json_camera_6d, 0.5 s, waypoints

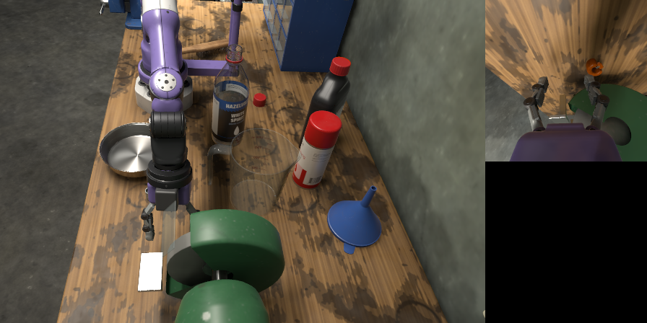R -121 125 634, -7 86 51, 100 5 6, 61. Camera 621, 10 -68 -73
{"arm": {"position": [-0.121, 0.125, 0.634], "rotation": [-0.025, -0.511, 0.859, 0.997, 0.048, 0.057], "gripper": 0.061}}

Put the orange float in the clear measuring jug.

{"arm": {"position": [-0.074, 0.150, 0.650], "rotation": [-0.299, -0.427, 0.853, 0.954, -0.150, 0.260], "gripper": 0.061}}
